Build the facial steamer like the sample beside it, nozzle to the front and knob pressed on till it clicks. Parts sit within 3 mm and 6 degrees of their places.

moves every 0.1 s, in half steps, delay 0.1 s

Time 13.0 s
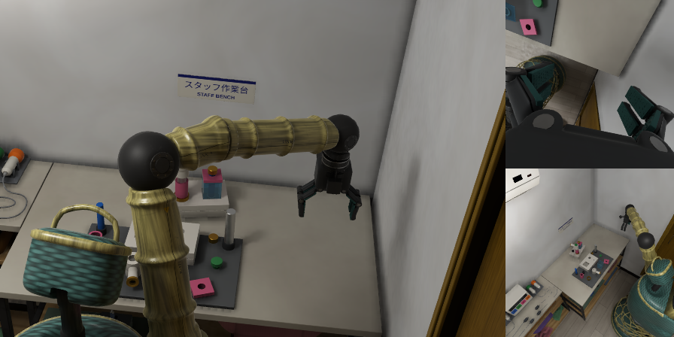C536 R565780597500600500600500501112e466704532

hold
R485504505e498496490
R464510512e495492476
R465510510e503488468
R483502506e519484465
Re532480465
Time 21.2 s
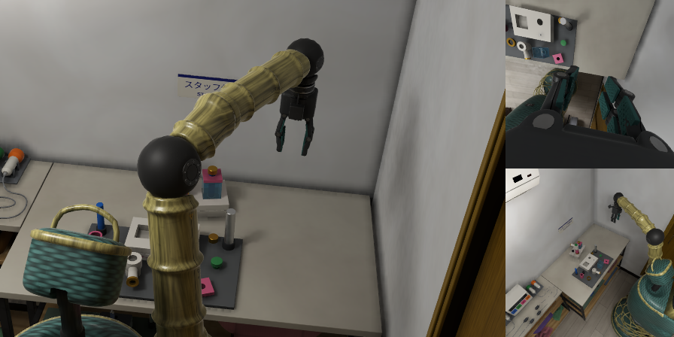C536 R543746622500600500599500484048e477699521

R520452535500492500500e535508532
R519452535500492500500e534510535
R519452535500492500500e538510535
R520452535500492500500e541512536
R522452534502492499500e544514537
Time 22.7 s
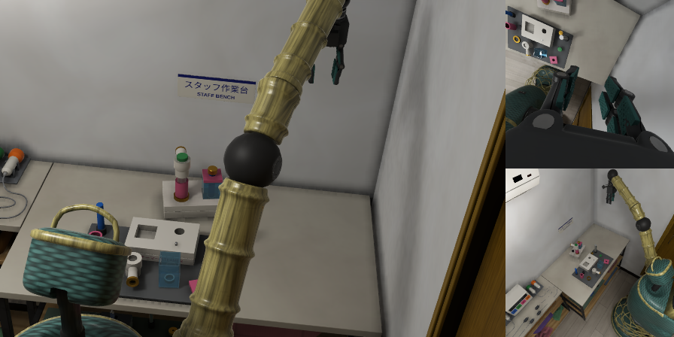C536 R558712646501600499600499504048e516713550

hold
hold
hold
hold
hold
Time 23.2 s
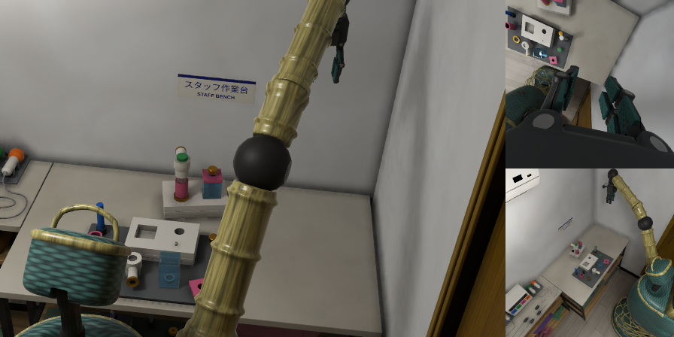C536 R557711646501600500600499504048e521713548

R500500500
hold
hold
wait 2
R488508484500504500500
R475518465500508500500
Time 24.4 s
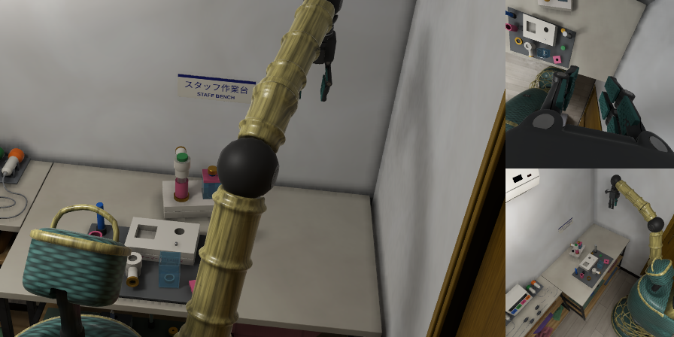C536 R549720633501600500600499494048e510700523

R463530449500512500500e432478448
R465534452498510501500e384486474
R464536455498510501500e363494490
R464536455500510500500e369504492
R468536451500512500500e382510493
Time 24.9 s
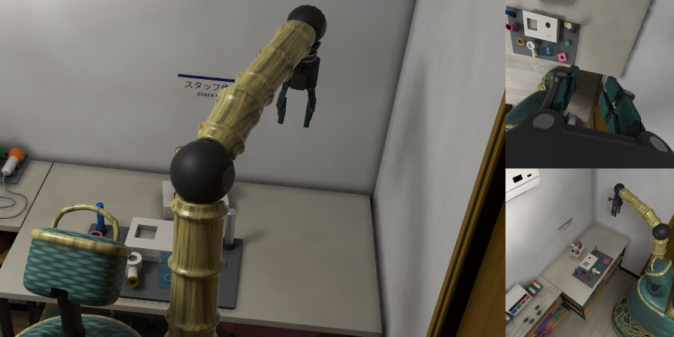C536 R540729621500600500599500485048e488696515

R472538453500512500500e396514495
R479530470e430512497
Re471506500
R499502498
hold
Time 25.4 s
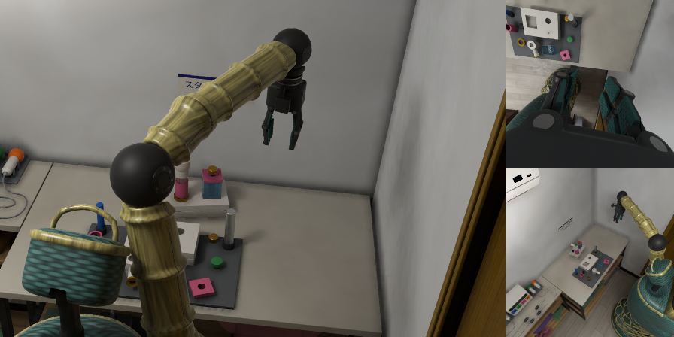C536 R534737611500600501597500478048e466699513

hold
hold
hold
hold
R501496502
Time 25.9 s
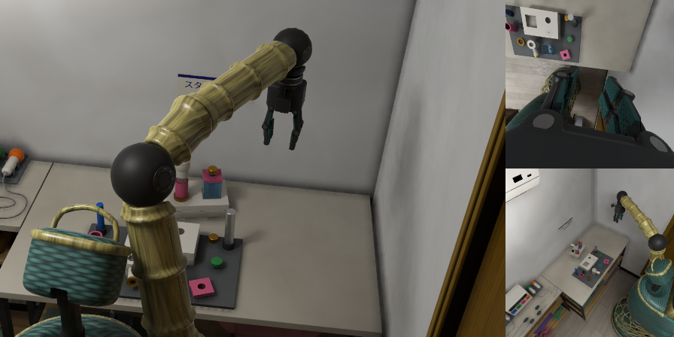C536 R534737611500600501597500478048e466699513

R506482513500498500500
R511468524500496500500
R516458535500492500500
R516452539500490500500
R516450539500492500500
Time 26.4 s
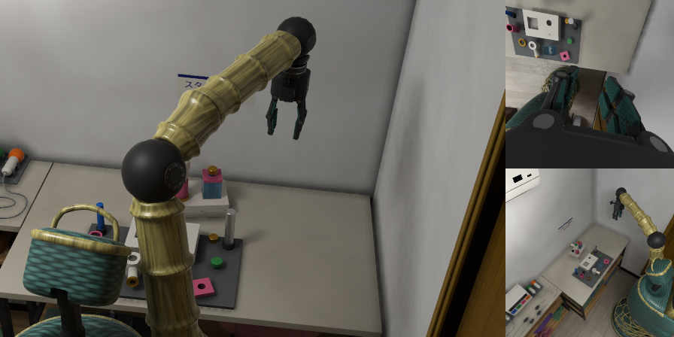C536 R536729617500600501598500482048e474699519

R518450538500492500500
R518450538500490500500
R518450538500490500500
R518448540500492500500
R518448540500492500500
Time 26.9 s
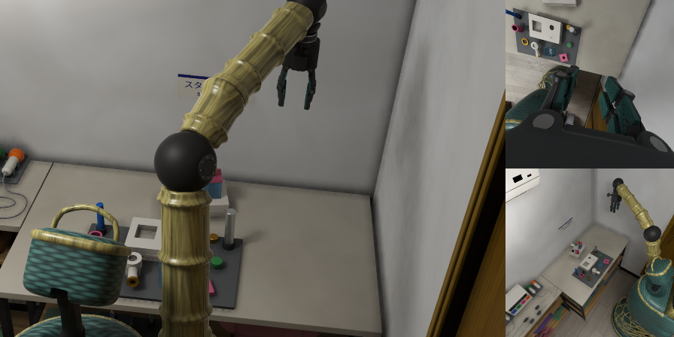C536 R541716627500600500599500490048e485701529

R517450541500490500500
R515456537500490500500e567524550
R511474528500494500500e583514521
R507486515e592504489
R503484503504498500500e578500477
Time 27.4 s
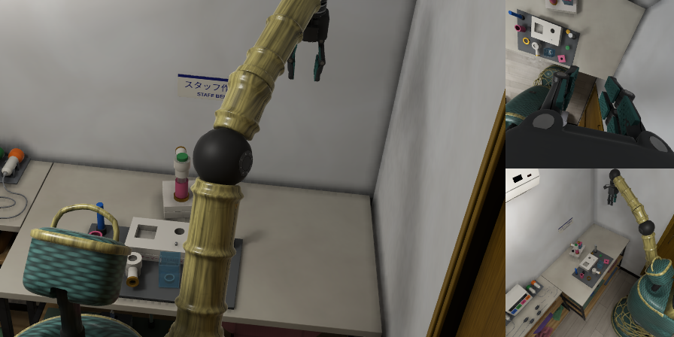C536 R545705637501600499600499498048e503706541

R499486498e539498484
hold
hold
hold
hold
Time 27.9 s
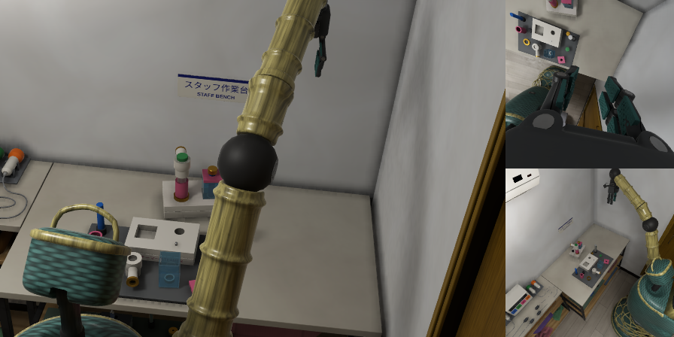C536 R545703637501600501600499498048e513706538

hold
hold
hold
R487510486500504500500
R471520471500508500500
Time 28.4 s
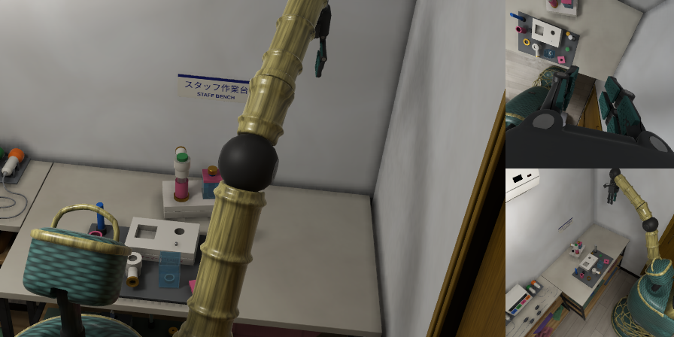C536 R545703637501600501600499498048e512705536

R460522457502510499500
R454526453502510499500
R455532455500510500500
R457534458498510501500e431480446
R459532459498510501500e385490471
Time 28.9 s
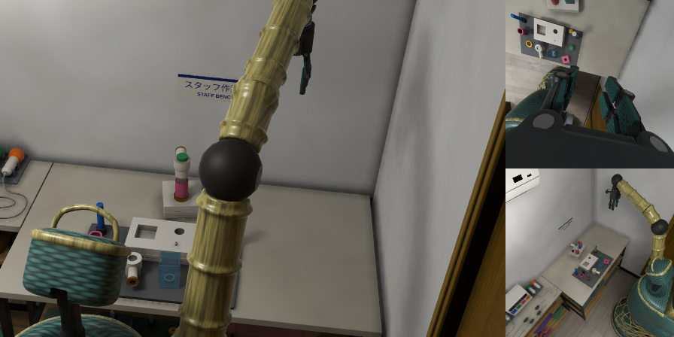C536 R535710627501600502599499489048e504698519

R460528461500512500500e364500486
R460530461500512500500e366508491
R464534459500510500500e378514493
R475524470500508500500e418512494
R487508486
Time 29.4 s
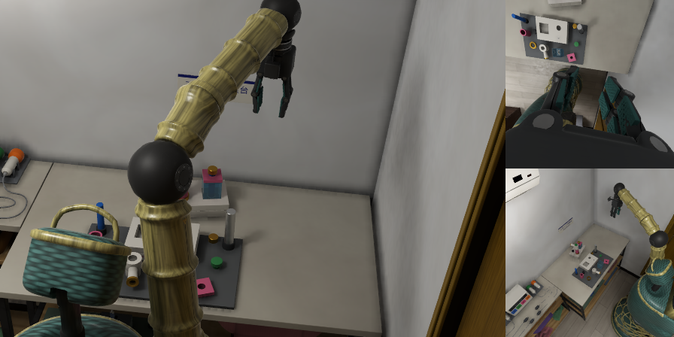C536 R525720616500600502598500479048e471698514

hold
hold
hold
hold
R498500501
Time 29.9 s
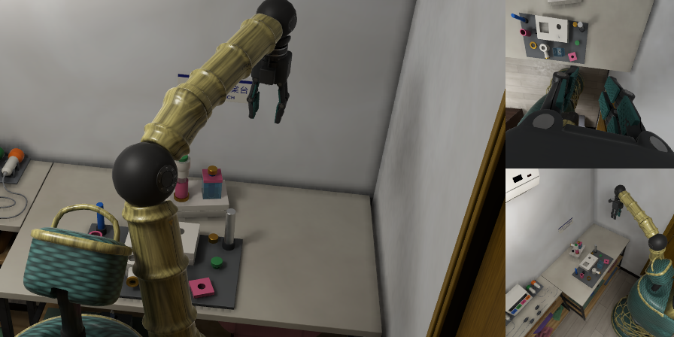C536 R524721614500600502597500477048e467698513

hold
hold
R498500501
hold
hold
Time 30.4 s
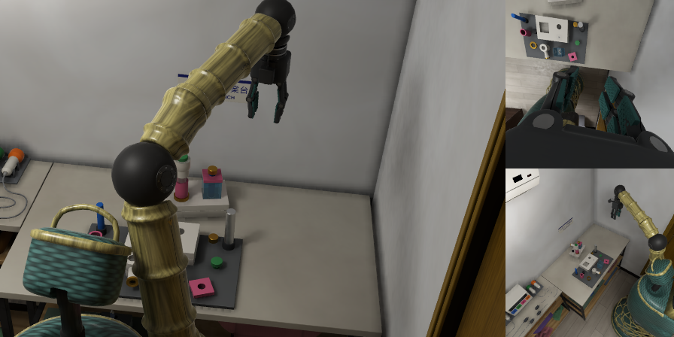C536 R523721615501600501597500477048e467698514

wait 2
R501496502
R504482514500496500500
R509468524500494500500
R515458533500492500500
R517450536500490500500
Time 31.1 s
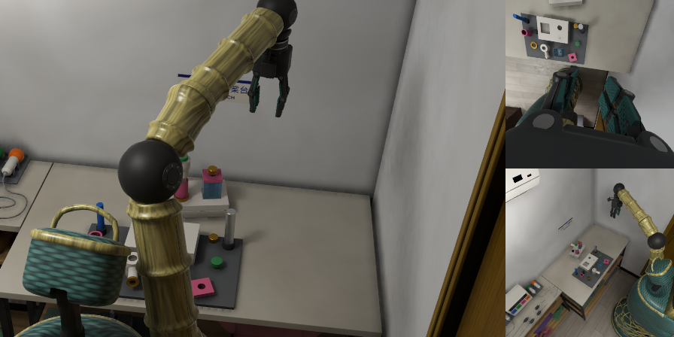C536 R525716618501600501598500481048e473699519

R515448537500490500500
R515450537500492500500
R516450539502492499500
R515454537500490500500
R511470528e577510528
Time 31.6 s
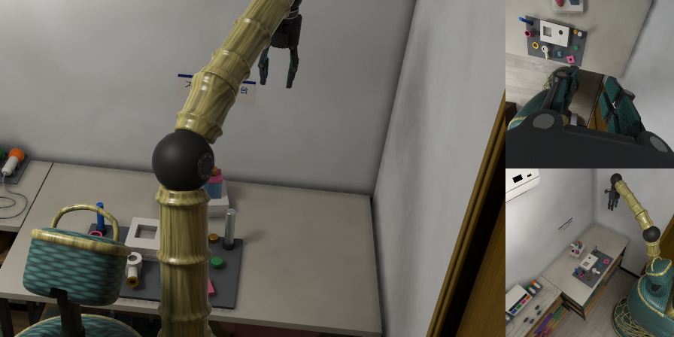C536 R529703628501600501599499488048e484701530

R505482515500496500500e595498491
R503486501e569494482
Re527496487
R492498502
hold
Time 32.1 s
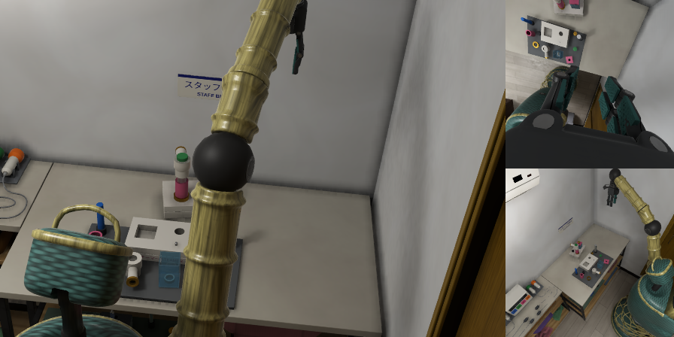C536 R531698631501600501600499492048e501701531

hold
hold
hold
hold
hold
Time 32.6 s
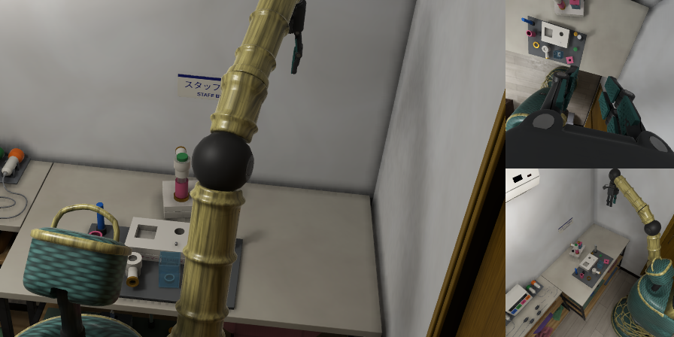C536 R530698631501600501600499492048e501701531

hold
R499498498
hold
hold
hold
R485518507
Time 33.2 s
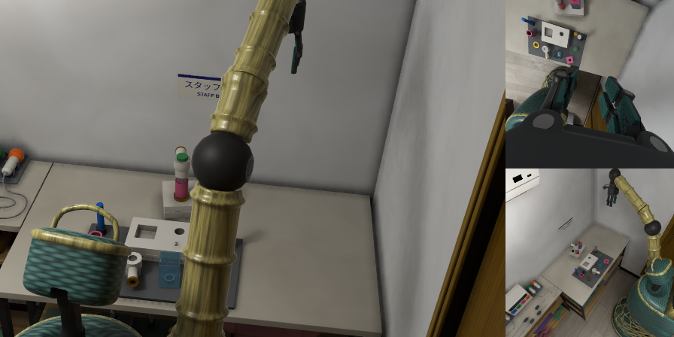C536 R530698631501600501600499492048e501701531

R469540514502502499500
R452560520500510500500
R440572523500518500500
R437582525500524500500
R436584523500528500500
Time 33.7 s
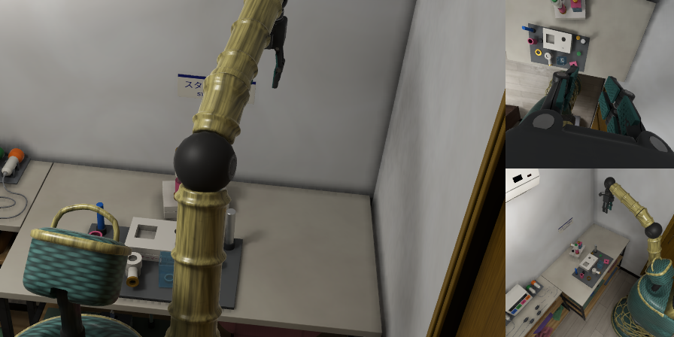C536 R518715637501600501598499480048e490700527

R435582521500530500500
R434582519500530500500
R434584519503528501500
R435584517503528501500
R436582514500528500500
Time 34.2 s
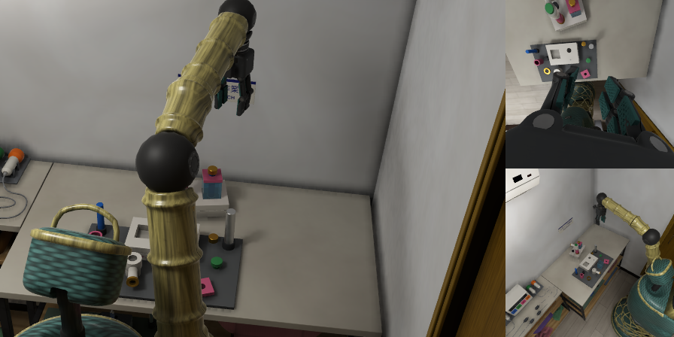C536 R502737642501600502590500456048e476701526

R434584515500530500500
R434586515500530500500e452514505
R435584512500528500500e488504499
R436584510501528502500e515496495
R438584509501528502500e511496499
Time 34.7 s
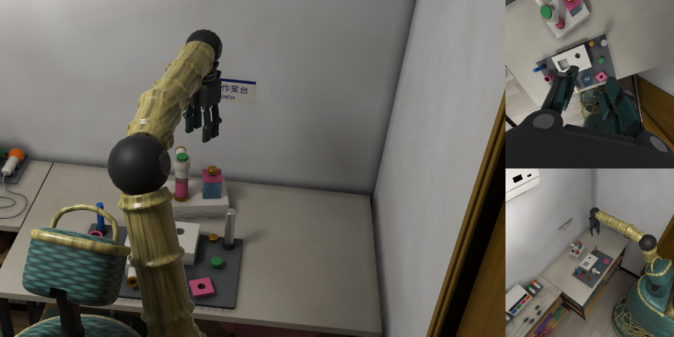C536 R484760646502600501574499433048e463704527

R436584510501530502500e510500507
R434584509501530502500e520500510
R434584506501528502500e523500516
R436584505501528502500e514504520
R434586504501528502500e502508523
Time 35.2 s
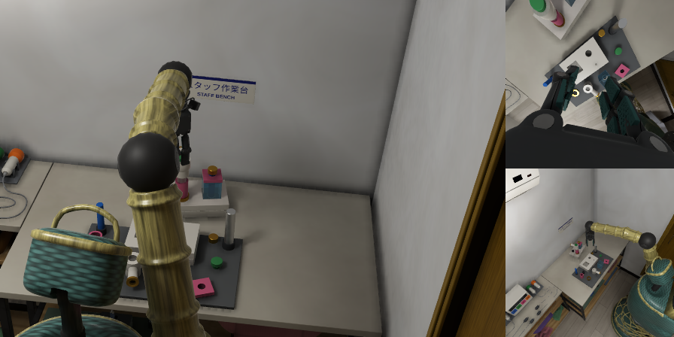C536 R466784649501600501553500415048e466704530

R435586503500528500500e504510529
R437584503500530500500e511512533
R438586500501530502500e509514533
R436588501501528502500e497518537
R436586499501528502500e493520538
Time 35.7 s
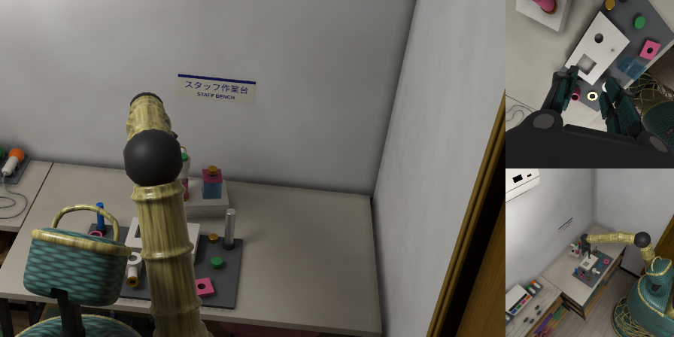C536 R449809650501600501527500404048e467707538

R437588498501530502500e494522540
R441588496501528502500e493524543
R445586495501518502500e501526546
R447582494500508500500e492528541
R458570495
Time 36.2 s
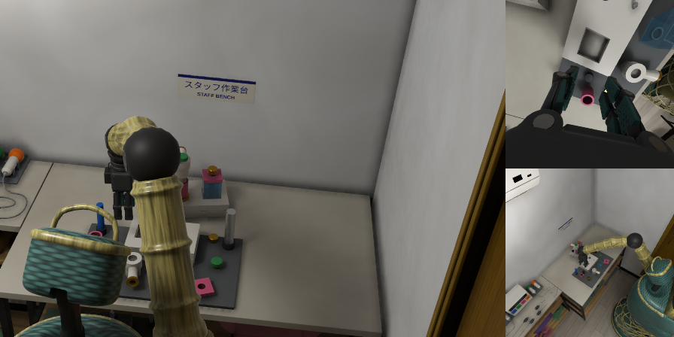C536 R432833649501600500505500400048e465713549

R469556495501500502500
R482538495e495512518
R492524497e508508516
Re509504509
R500502500
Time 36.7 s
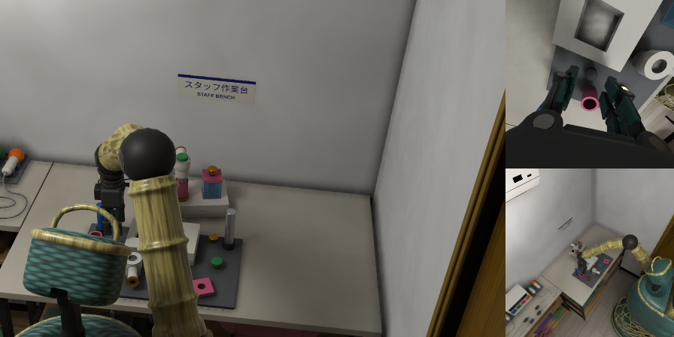C536 R426845648501600500504500400048e463719556

R500498500
hold
hold
hold
R501520497
R502544495
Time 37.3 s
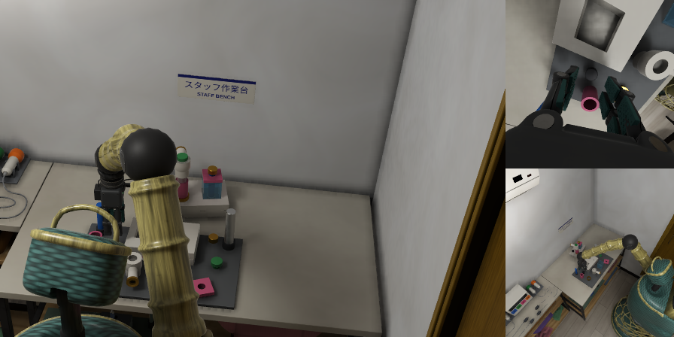C536 R426845648500600501504501400048e463719556

R502560495
R501562497500502500500
R499552498
R500536500e500516520
R500518500e506508513
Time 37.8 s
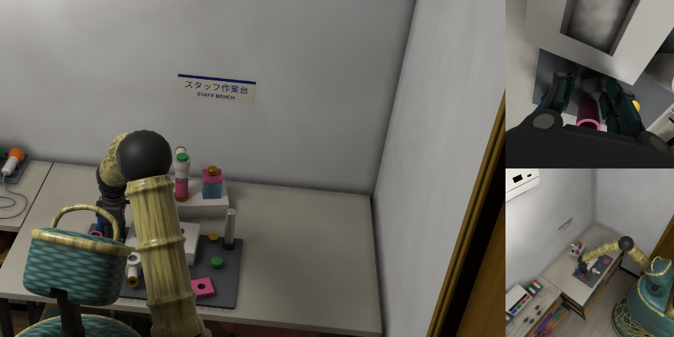C536 R426861647500600500504500400048e460725563

Re502502504
hold
R500498500500500500472
hold
R500500500
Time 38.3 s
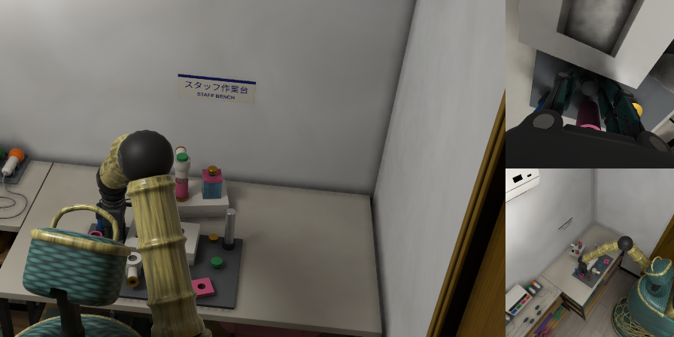C536 R427862647500600500504500400027e461725563

hold
hold
hold
R500478500500500500490
R500454500
R501434497
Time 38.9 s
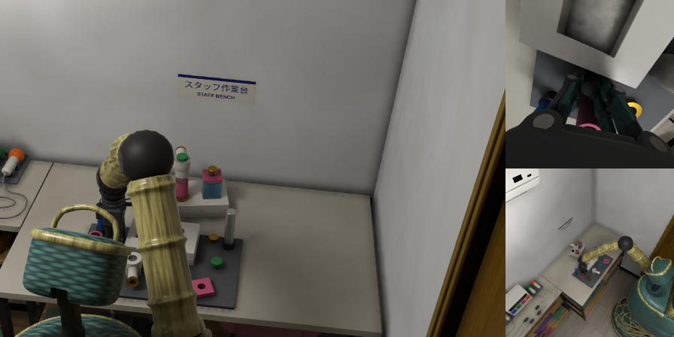C536 R426860647500600500504500400026e461724562

R504430498500496500500
R522436496500486500500
R547444492497472499500
R574456488498460501500e591472487
R591468487500452500500e609476492
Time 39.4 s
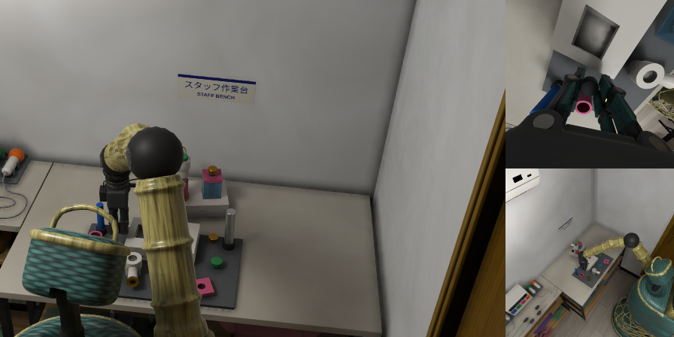C536 R434841646500600500519500402026e474715554

R599480485500448500500
R601488484499448498500
R599498485499450498500
R591506487499454498500e599504494
R574514488500466500500e579508499
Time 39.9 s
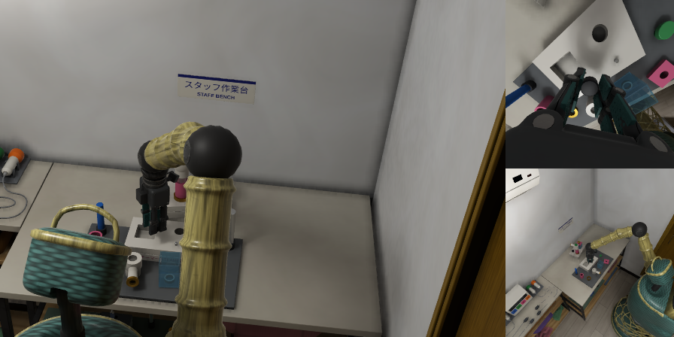C536 R458838642500600500559500419026e498712552

R554520493500480500500e549506502
R529520496499492498500e522504505
R512516497
R504510500
R502502499
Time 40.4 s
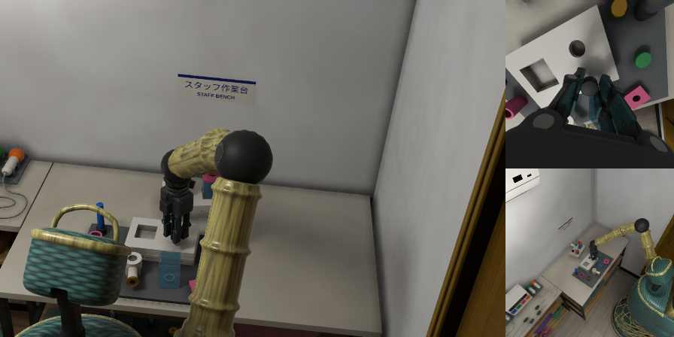C536 R471842640500600500572500431026e511713552

hold
hold
R498510501
R498520501
R500520500
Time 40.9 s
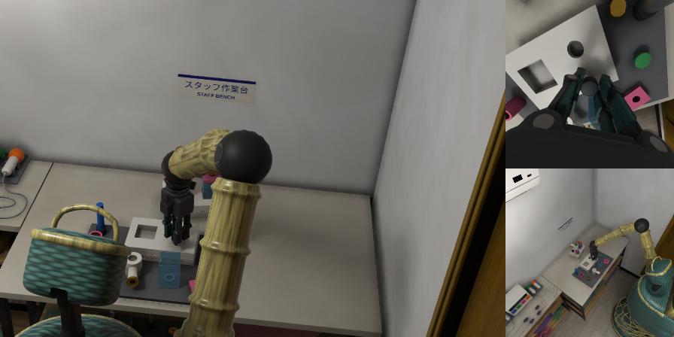C536 R471843640500600500572500431026e511714553

R500514500
R499510498
R499512498
hold
R500502500
